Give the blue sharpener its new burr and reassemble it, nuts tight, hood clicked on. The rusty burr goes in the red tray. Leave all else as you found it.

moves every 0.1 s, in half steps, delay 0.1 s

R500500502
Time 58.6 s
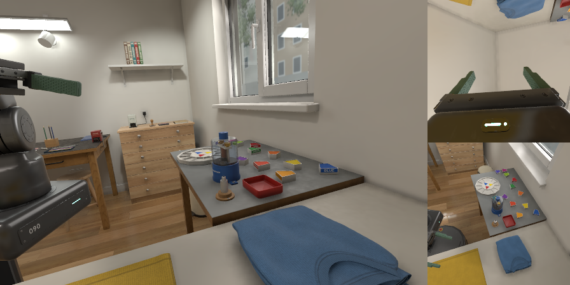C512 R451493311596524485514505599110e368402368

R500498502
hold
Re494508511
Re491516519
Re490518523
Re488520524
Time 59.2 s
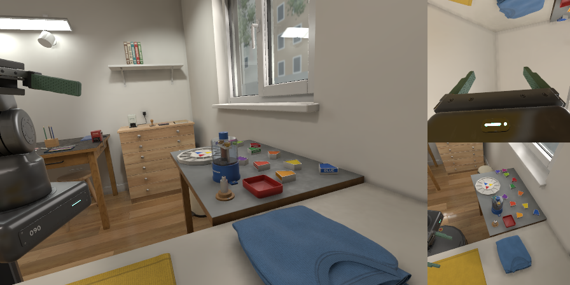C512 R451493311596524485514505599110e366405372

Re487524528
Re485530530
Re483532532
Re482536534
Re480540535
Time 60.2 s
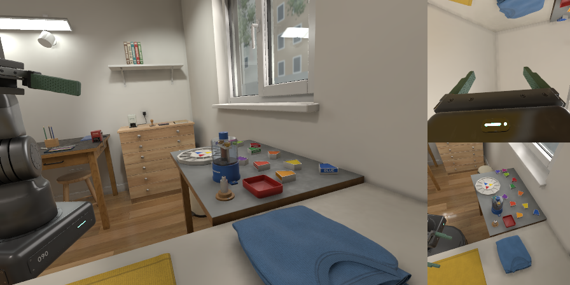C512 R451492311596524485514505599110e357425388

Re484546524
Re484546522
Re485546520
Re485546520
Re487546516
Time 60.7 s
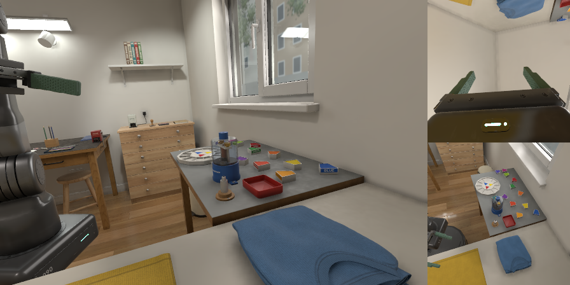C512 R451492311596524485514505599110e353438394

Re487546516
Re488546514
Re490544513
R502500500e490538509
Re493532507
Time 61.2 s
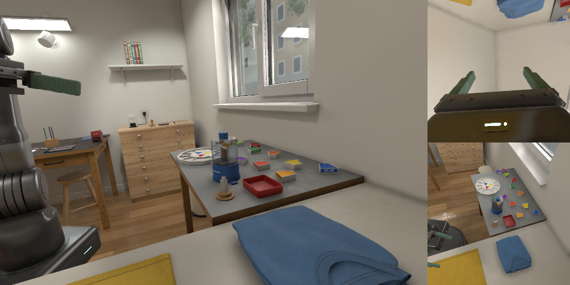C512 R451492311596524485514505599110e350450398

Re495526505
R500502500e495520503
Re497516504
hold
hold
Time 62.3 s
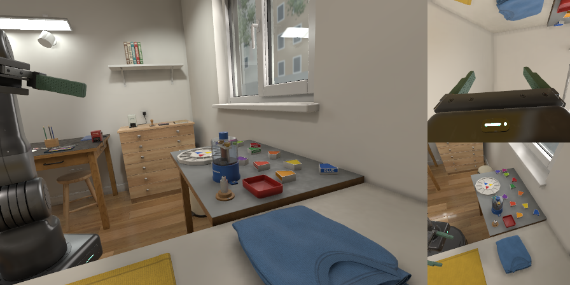C512 R454493314596527489507513599110e348454396

R556506552452462519500
R563508561446454520500
R564512565444452519500
R560512567443450517500
R557512572443448513500
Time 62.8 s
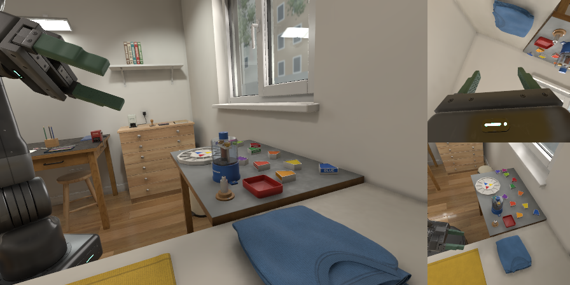C512 R470495329589544509465555576085e350452385

R555514574444448509500
R553516575444446507500
R550516577446446505500
R550516581447446501500
R545518584447444500500
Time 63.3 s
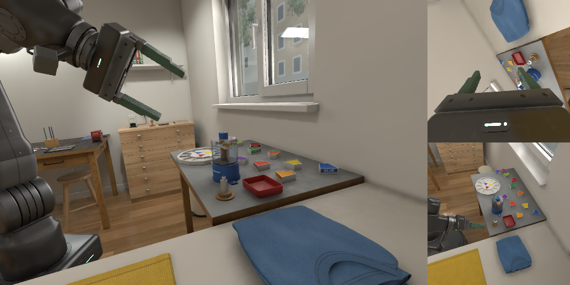C512 R485499349576560524436576513085e358451377

R542520588448442498500
R540520590448442496500
R536520591448442494500
R533520595450442494500
R531522598451442492500
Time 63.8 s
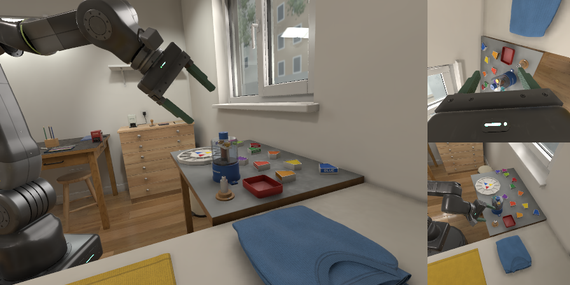C512 R496505374564571529452566443085e369451375

R526524602453442490500
R521526605453440488500
R519524608454440486500
R515524610456440485500
R509526609458442485500
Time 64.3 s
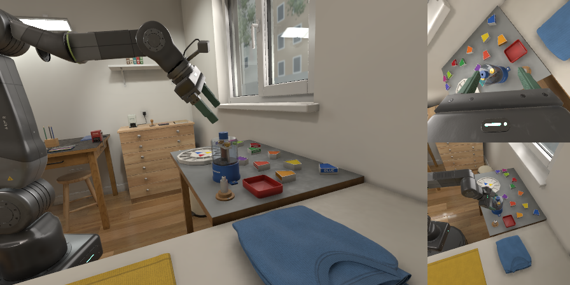C512 R503512403555579528502532405085e380452380

R502524598463448488500
R501518581469458489500
R499512557479470491500
R498506536489480494500
R497504516494490497500
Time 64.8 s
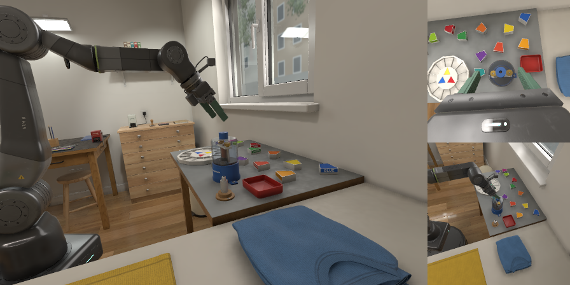C512 R504517425553581526542502409085e385453385

hold
hold
R498498498
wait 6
R498498498
hold
hold
R498498500
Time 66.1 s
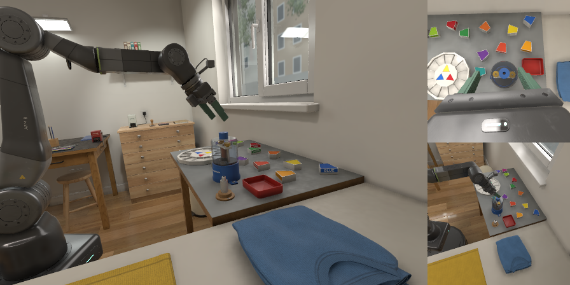C512 R503517426553581526544500410085e385453386

R498500500500500500475
R505512495
R511528492500502500500
R516544490
R516550490500504500500
R510542491
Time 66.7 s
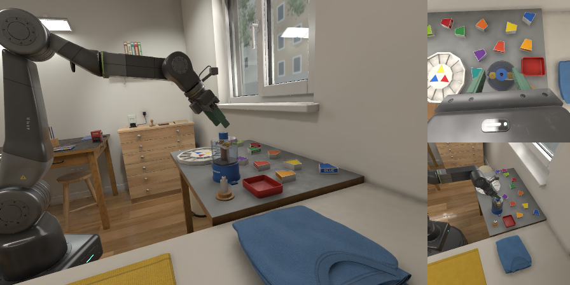C512 R507526424553581525542500409060e389454387

R503530496
R498520498
R498516498
R498510498
hold
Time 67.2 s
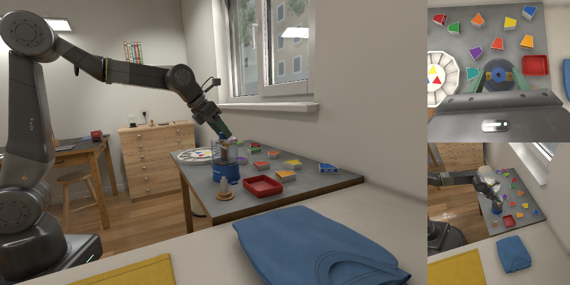C512 R507532424553581525542500409060e391455388

hold
R498498500500500498460
R498498500500500498460
R498498500500500500460
hold
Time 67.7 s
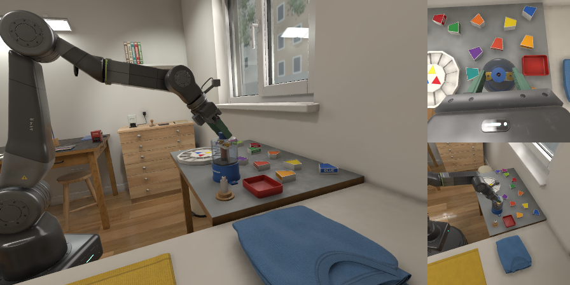C512 R507532424553581525542500409039e391455388

R498498500500500500461
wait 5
R498490498
R498480498
R498470500
R498458500
R496440497
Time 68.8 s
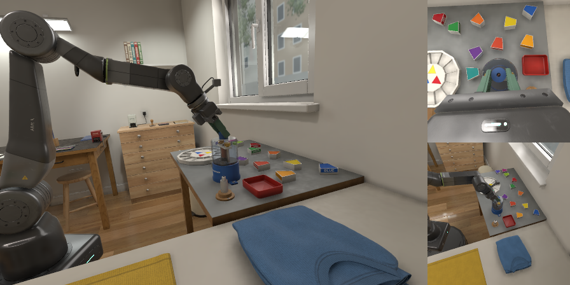C512 R508530424553581525542500409031e390455387

R496452497
R500446500
R500444500
R498452498
R498464498
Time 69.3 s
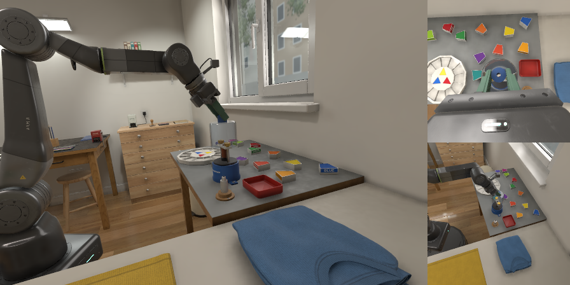C512 R507515424553581525542500409031e387454386

R498480500
R498492500
hold
hold
R505484507
R513470520500498500500
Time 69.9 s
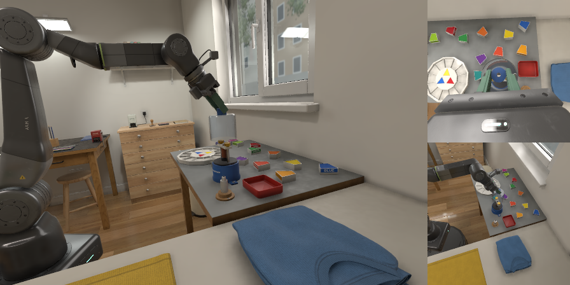C512 R507511424553581525542500409031e387454386

R531478548500496500500
R547496573500496500500
R557516586500494500500
R558530589500492500500
R559540587500492498500
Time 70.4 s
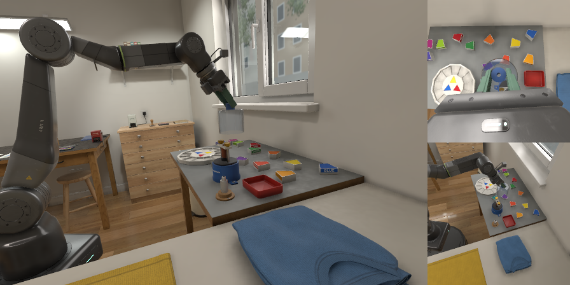C512 R520511443551582527546500411031e403460397

R557548586500492498500
R554554582502492498500
R550560577502492498500
R545568570500492498500
R540576563500492500500
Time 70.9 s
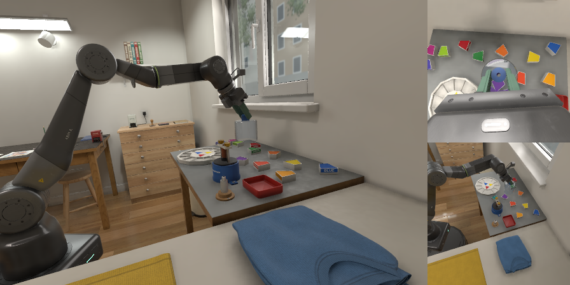C512 R534526464550581530552500415031e421474412

R531576548502494500500
R521570532502496498500
R508550513
R500534502
R498522498
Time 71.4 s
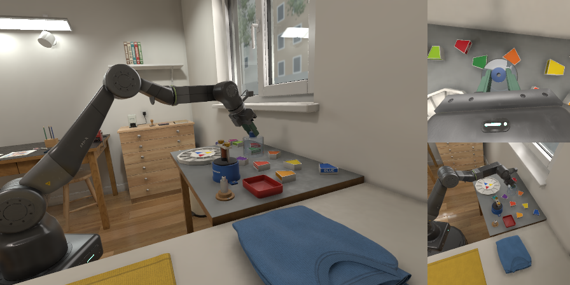C512 R541544474549581533556500417031e428482418

R498518498500500500529
hold
hold
R498500500
hold
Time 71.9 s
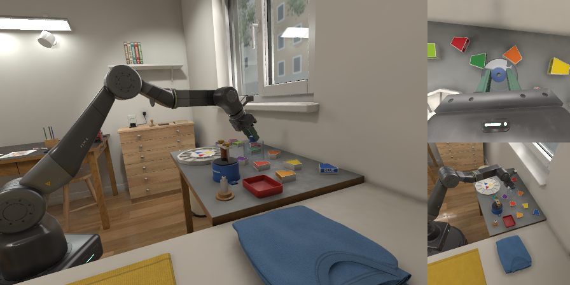C512 R541548474549581533556500417055e428483418

hold
hold
R498496498
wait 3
R498478498
R495460495500502502500
R483460481505512507500
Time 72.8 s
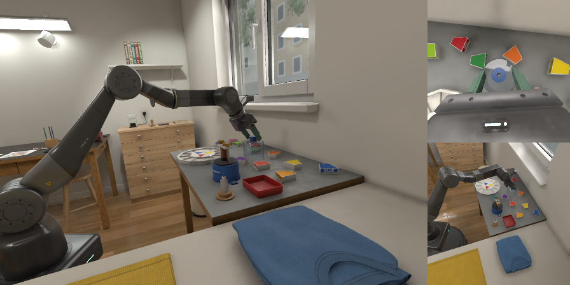C512 R541545474549581533556500417060e428482418

R471472467512526516500
R465478456518548527500
R461484453524566538500
R459488453525576543500
R457488450523580542480
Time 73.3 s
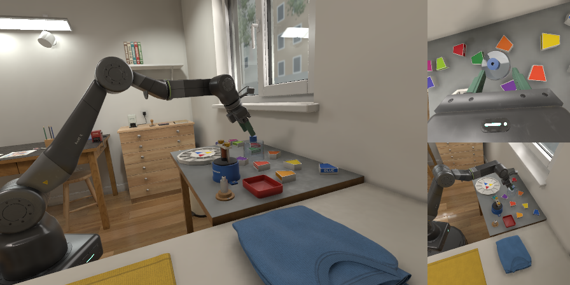C512 R533539464541587527515523404060e423476413

R457488450520584540500
R459488451516586539500
R459490453514586537500
R457488452513588534500
R457488450509588532500
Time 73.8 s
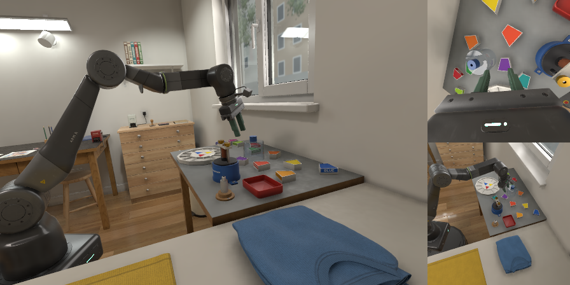C512 R520536450523596515427527437040e420473409

R459488451505590529500
R457490450502592527500
R457490450498590526500
R459488451496586524500
R459488453495580519500
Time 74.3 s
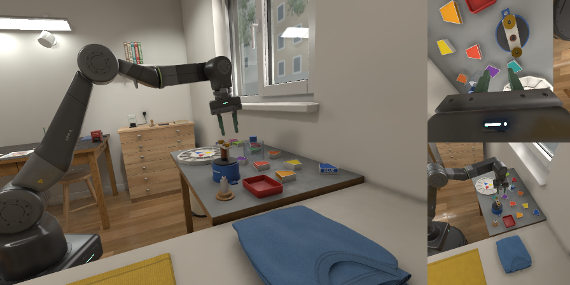C512 R510533437506600504401505515040e418470405

R462490459494556511500
R471492467495530505500
R483494479497514504500
R493496491
R496500497
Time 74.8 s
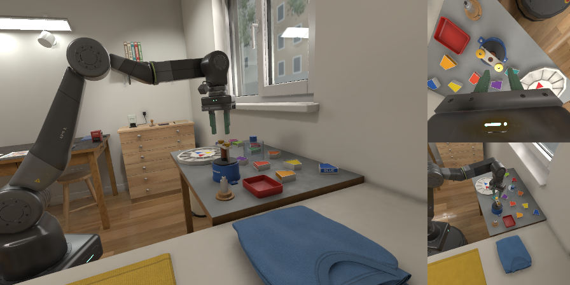C512 R503532430500600500410500543040e415467402

hold
hold
hold
hold
R498510498
R498522498
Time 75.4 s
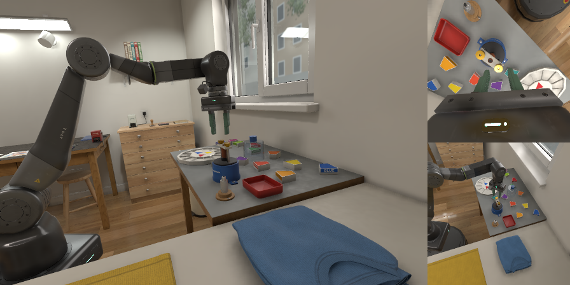C512 R503533430500600500410500543040e415467402

R498526500
R498522500
R498518500
R498514498
hold
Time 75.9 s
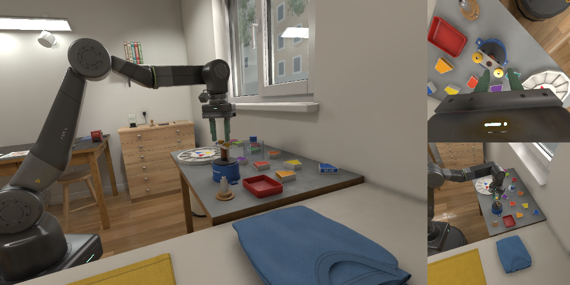C512 R503539430500600500410500543040e416468402

R498500498
R498498498502500500460
hold
hold
hold
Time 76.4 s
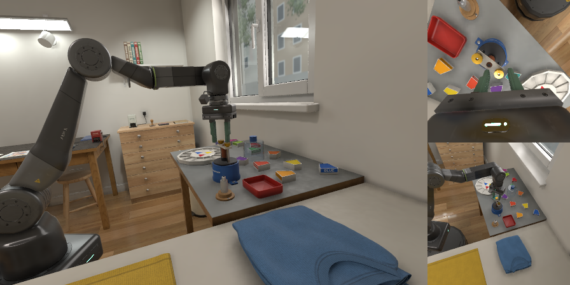C512 R503539430499600500410499543040e416468402

hold
hold
hold
hold
R498498500500454498500
R498498500500408498500
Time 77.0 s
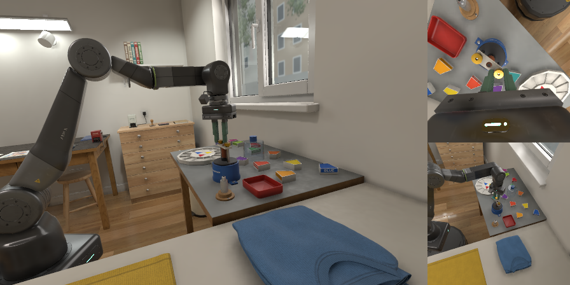C512 R503539430500600500405499531021e416468402

R498498500500392498500
R498498500500390498500
R498498500500390498500
R498498500500390498500
R498498500500390498500
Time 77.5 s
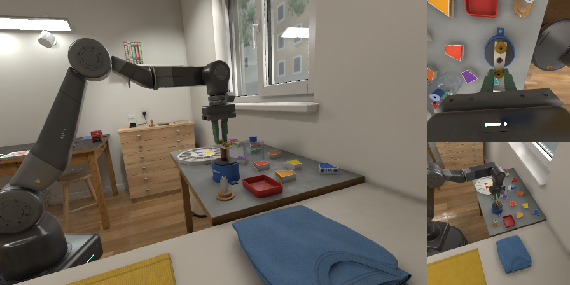C512 R503539430500600500425500434021e416468402

R498498498500390500500
R498498498500388500500
R498498498500390500500
R498498500500390500500
R498498500500390500500
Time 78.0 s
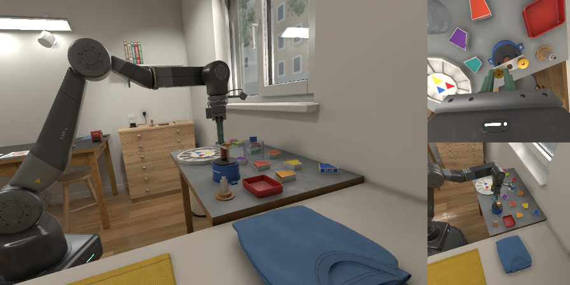C512 R503539430500600500519500402021e416468402

R498498498500390500500
R498498498500390500500
R498498498500390500500
R498498498500390500500
R498498498500390500500
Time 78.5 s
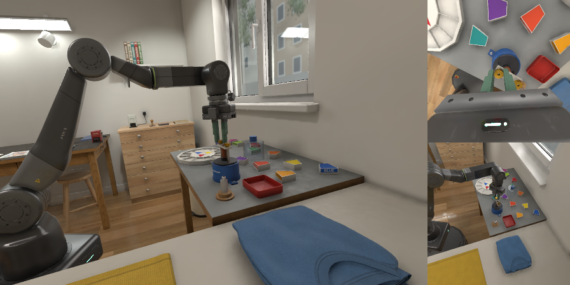C512 R503539430500600500594500467021e416468402

R498498498500390500500
R498498498500390500500
R498498498500390500500
R498498498500390500500
R498498498500388500500
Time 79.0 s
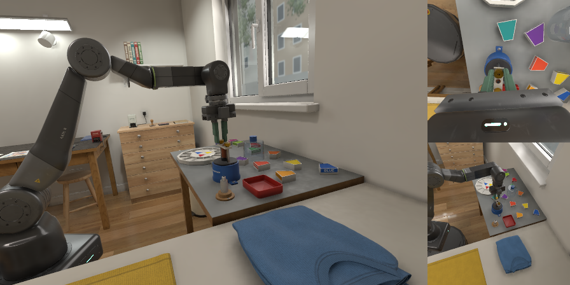C512 R503539430500600500577500564021e416468402

R498498498500388500500
R498498498500398500510
R498498498500436500500
hold
hold
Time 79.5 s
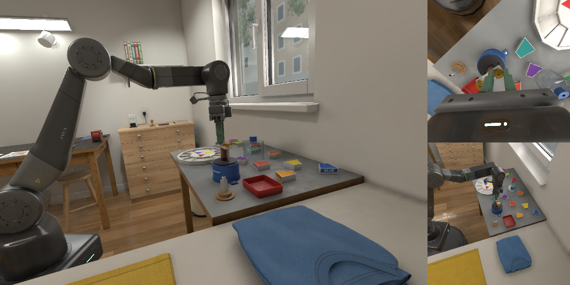C512 R503539430500600500516500599031e416468402

hold
hold
R498498500500508500500
R498498500500546500500
R498498500500586500500
R498498498500606500500
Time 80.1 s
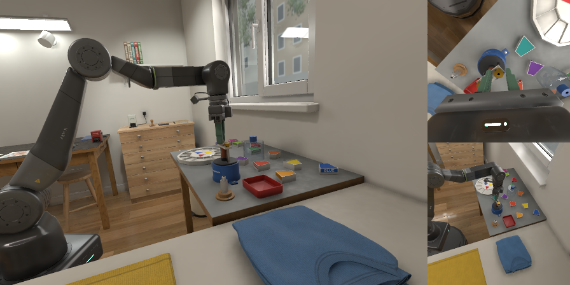C512 R503539430500600500548500588031e416468402

R498498498500610500500
R498498498500610500500
R496498499500610500500
R496498499500610500500
R498498498500610500500
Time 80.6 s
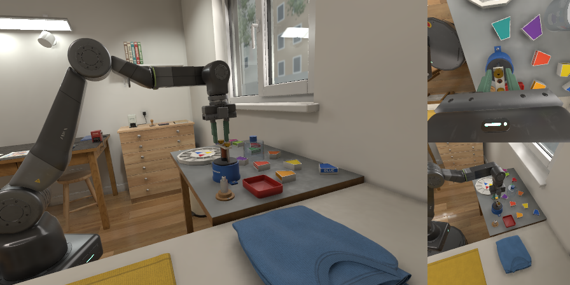C512 R503539430500600500599500513031e416468402

R498498498500610500500
R498498498500610500500
R498498498500610500500
R498498498500610500500
R498500500500610500500
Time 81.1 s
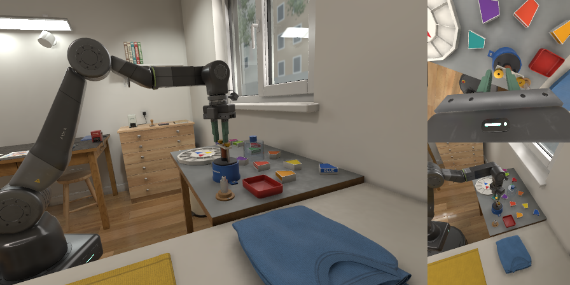C512 R503539430500600500562500421031e416468402

R498498500500610500500
R498498498500610500500
R498498498500610500500
R498498498500610500500
R498498500500610500500
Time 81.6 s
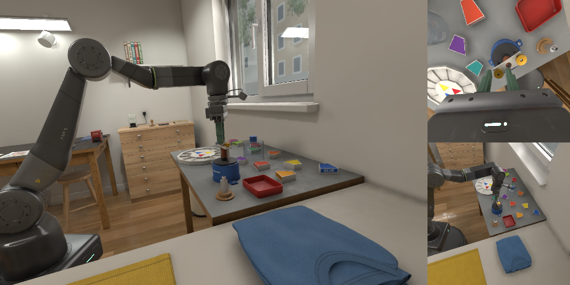C512 R503539430500600500463499407031e416468402

R498498500500610498500
R498498498500610498500
R496498497502610500500
R498498498502610500500
R498498498500610500500
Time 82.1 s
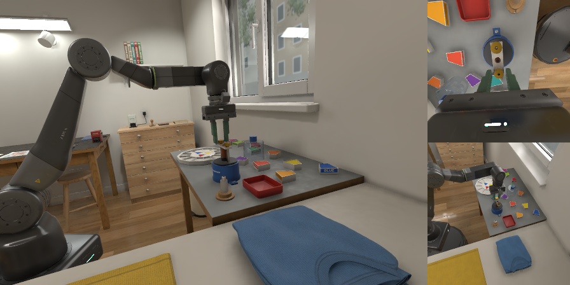C512 R503539430500600500401500485031e416468402

R498498500500602500500
R498498500500564500500
R498498498500524500500
hold
R498498498500500500469
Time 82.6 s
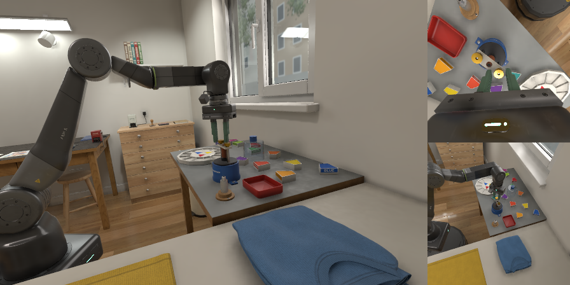C512 R503539430500600500410500544031e416468402

R498498500
hold
hold
hold
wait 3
R498498498500452498500
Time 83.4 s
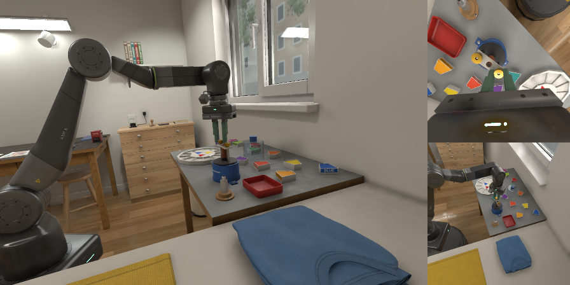C512 R503539430499600500410499543020e416468402

R498498498500406498500
R498498498500392500500
R498498498500392500500
R498498498500390500500
R498498498500390500500
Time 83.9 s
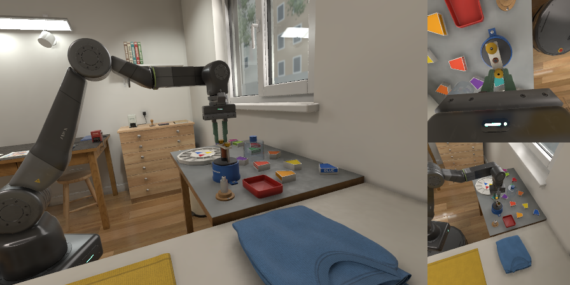C512 R503539430500600500413500451020e416468402

R498498498500390500500
R498498498500390500500
R498498498500390500500
R498498498500390500500
R498498498500388500500
